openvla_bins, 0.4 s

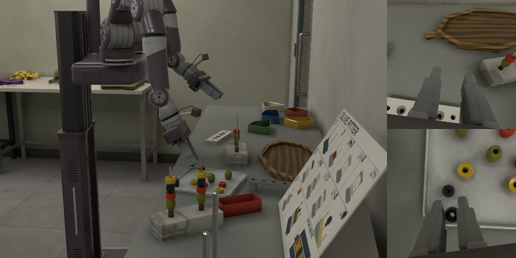R -2 96 1446, 46 88 12, -19 23 -95, 18. L 94 -131 1794, 75 64 -20, -42 22 -88, 28. Base. Camera 1347, 0 -97 -24

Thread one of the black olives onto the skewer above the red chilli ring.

149 65 150 128 109 122 44 128 128 128 128 128 128 75 128 128 128
